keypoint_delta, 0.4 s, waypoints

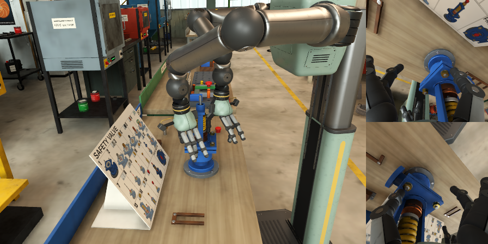R 123 497 996, -5 100 -4, 65 0 -76, 98, tips 0 -58 145, 23 102 129, 0 57 147, -23 102 129. L 1 499 902, 12 99 6, -39 0 92, 100, tips 0 60 145, 23 -102 129, 0 -58 147, -23 -101 130. Base. Camera 1434, -2 40 91, 100 4 0

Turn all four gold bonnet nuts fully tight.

R499499504499500503504499496t500497499i500500500m500500500r500500500 L500500500503500496499499505t500500500i500500500m500500499r500498498 B500500500
